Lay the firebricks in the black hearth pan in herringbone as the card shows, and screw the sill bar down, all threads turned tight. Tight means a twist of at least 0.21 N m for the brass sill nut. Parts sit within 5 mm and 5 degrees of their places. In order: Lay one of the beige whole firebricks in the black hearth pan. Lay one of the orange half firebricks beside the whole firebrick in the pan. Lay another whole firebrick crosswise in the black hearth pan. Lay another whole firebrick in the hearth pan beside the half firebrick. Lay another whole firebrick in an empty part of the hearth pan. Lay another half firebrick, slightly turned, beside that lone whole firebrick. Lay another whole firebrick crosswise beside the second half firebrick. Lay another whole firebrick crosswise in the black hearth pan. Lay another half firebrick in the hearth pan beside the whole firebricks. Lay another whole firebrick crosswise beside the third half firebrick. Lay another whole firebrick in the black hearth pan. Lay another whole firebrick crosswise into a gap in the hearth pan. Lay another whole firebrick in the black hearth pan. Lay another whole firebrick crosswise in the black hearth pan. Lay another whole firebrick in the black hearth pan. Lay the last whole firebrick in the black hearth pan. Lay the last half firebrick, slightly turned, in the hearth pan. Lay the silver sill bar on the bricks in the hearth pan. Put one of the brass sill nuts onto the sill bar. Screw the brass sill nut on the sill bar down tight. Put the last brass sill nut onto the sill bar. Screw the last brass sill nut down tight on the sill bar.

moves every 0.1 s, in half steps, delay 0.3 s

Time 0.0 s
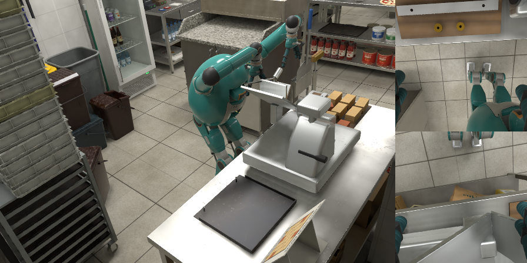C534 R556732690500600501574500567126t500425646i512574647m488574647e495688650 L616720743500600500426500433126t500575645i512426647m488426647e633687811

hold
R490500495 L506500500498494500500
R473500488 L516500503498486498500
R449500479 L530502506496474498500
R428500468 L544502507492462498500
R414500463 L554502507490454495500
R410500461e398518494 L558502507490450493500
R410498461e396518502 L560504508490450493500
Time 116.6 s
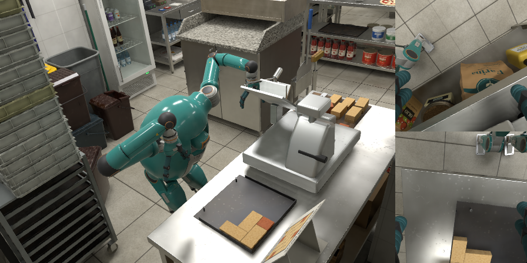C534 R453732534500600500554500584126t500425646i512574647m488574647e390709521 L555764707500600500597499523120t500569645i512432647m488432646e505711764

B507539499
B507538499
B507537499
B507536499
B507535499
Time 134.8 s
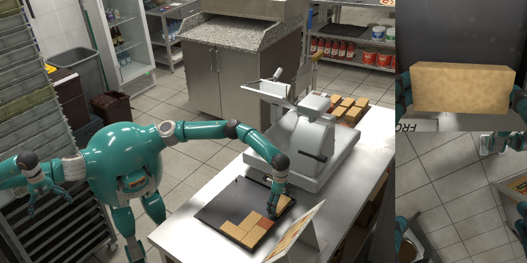C534 R328732488500600501588500547126t500425646i512574647m488574647e265709508 L557789519500600500569500573105t500562646i512440647m488440647e515726581

Lt500502500i500498500m500498500
Lt500503500i500497500m500497500
Li500497500m500497500
hold
Li500499500m500499500
L498498500502500500500
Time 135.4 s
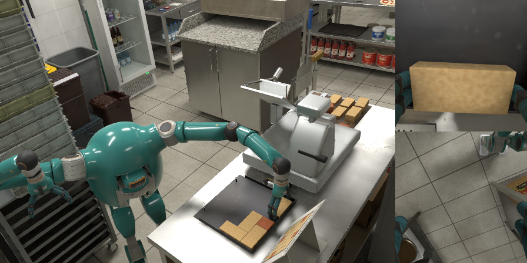C534 R328732488500600501588500547126t500425646i512574647m488574647e265709508 L558791518500600500569500573114t500567645i512435647m488436647e515726579

L498492500508500492500
L498486498515500487500
L502484502515500487500
L510490509511500491500
L515496517506500494500
L521500521
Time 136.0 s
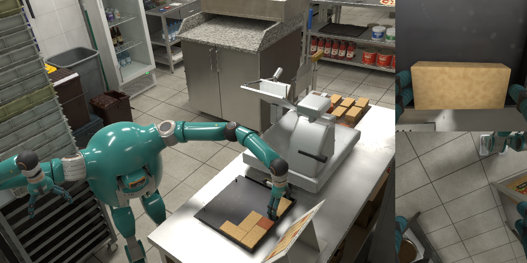C534 R328732488500600501589500547126t500425646i512574647m488574647e265709508 L558789518508599508568489572114t500567645i512435647m488435647e514725577

L521500521
L515500517
L508500508
hold
hold
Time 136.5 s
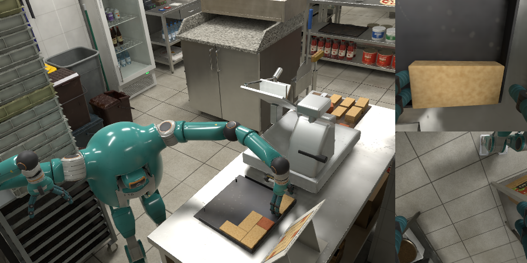C534 R328732488500600501588500547126t500425646i512574647m488574647e265709508 L562788523510599511568485572115t500567645i512434646m488434647e515724578

L496484500
L488466503i500502500
L468454524498502502500
L449452547t500495500i500504500m500504500
L436454566496502504500t500488500i500512500m500512500
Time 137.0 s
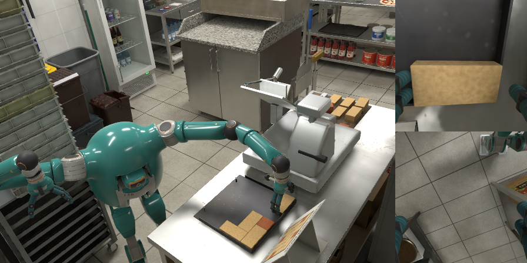C534 R328732488500600501588500547126t500425646i512574647m488574647e265709508 L561784523510599511568485572115t500567645i512435647m488435647e515723580

L427458578496502506500i500512500
L425460584496502506500t500491500i500512500m500512500
L423460582496502506500t500495500i500512500m500512500
L423462584498502506500t500496500i500512500m500512500
L425462584498502506500t500495500i500505500m500511500
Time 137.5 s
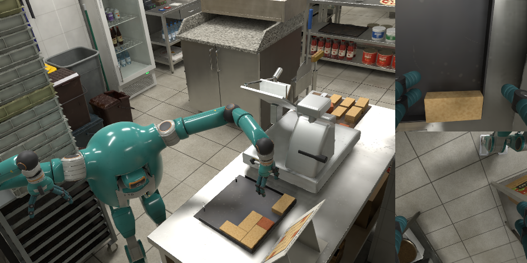C534 R328732488500600501588500547126t500425646i512574647m488574647e265709508 L544772541508599507570489571091t500555645i512447647m488446647e515714608

L425464584498502506500t500492500i500505500m500505500
L425466586498504506500t500491500i500504500m500504500e458498594
L425468586496504506500t500495500i500501500m500501500
L425470586496502508500t500496500i500506500m500507500
L427470584498502508500t500499500i500501500m500501500
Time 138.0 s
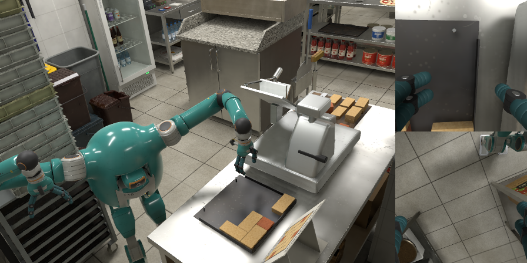C534 R328732488500600501588500547126t500425646i512574647m488574647e265709507 L523762564505600504572494569071t500547646i512458647m488459647e506710635

L433474576498502506500t500496500i500503500m500503500e446518573
L450482559t500486499i500509499m500508499
L466488540500502504500t500497500i500499500m500498500
L483494519
L496498506t500505500
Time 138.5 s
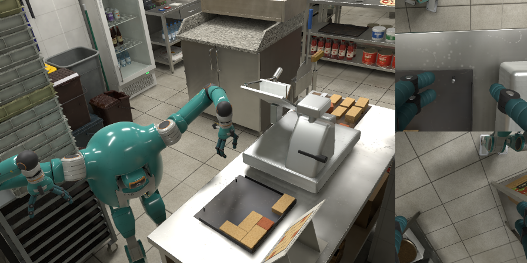C534 R328732488500600501588500547126t500425646i512574647m488574647e265709508 L505755585502600500573499568060t500540646i512463646m488464647e491713657

hold
hold
B500501501
B499504507
B499509519
B498515532
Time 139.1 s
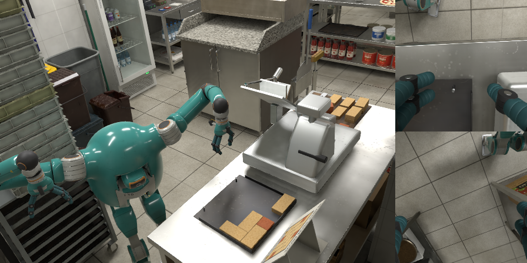C534 R328732488500600501588500547126t500425646i512574647m488574647e266709508 L502754588500600500574500568063t500540645i512461647m488461647e489714659

B497522544
B495527553
B494530561
B494532566
B494533567
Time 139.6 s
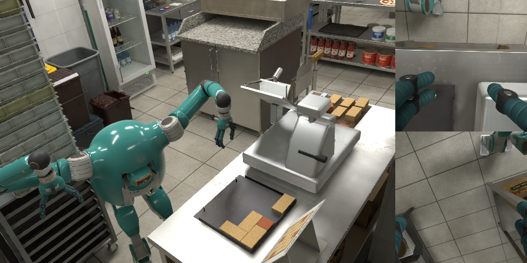C534 R346732488500600501583500556126t500425646i512574647m488574647e285709500 L508754606500600500566500576063t500540645i512461647m488461647e486714679

B494533566
B495531563
B495528557
B496524548
B497518538
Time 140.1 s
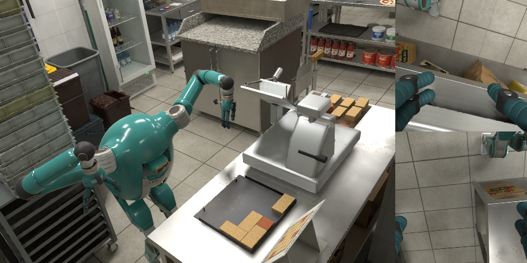C534 R386732496500600501566500575126t500425646i512574647m488574647e324709492 L514754652500600500545500589063t500540645i512461647m488461647e474714716

B498512526
B499506512
B501502502
B502503499
B503507499
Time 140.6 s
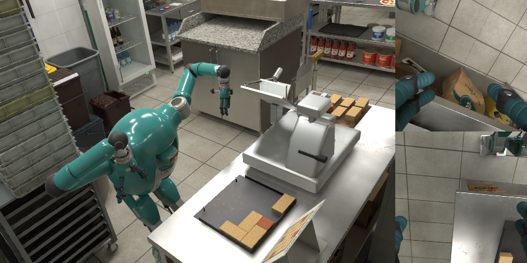C534 R408732506499600500554500584126t500425646i512574647m488574647e344709492 L511754678500600500531500595063t500540645i512461647m488461647e464714734

B504511500
B506515500
B507518500
B508521500
B509523500
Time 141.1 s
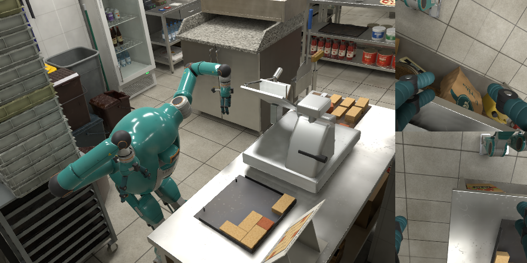C534 R411732508500600501554500584126t500425646i512574647m488574647e348709495 L514754680500600500531500595063t500540645i512461647m488461647e468714736

B510526500
B512528500
B513531499
B513533499
B513534499
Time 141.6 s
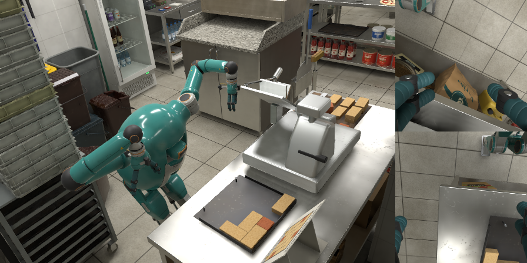C534 R422732516500600501554500584126t500425646i512574647m488574647e359709503 L525754688500600500531500595063t500540645i512461647m488461647e480714744

B514535500
B515537500
B515538499
B515538499
B515538499
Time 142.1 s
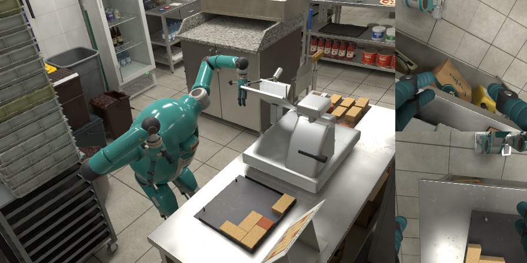C534 R438732527500600501554500584126t500425646i512574647m488574647e376709515 L542754699500600500531500595063t500540645i512461647m488461647e497714756

B515538499
B515538499
B515537500
L500500500 B515536500
B514535500
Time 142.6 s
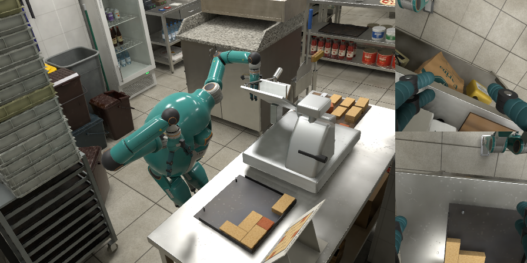C534 R456732541500600501555500584126t500425646i512574647m488574647e394709529 L561754712500600500532500595063t500540645i512461647m488461647e516714769

B513533499
B513531499
B512529499
B510526500
B509524500
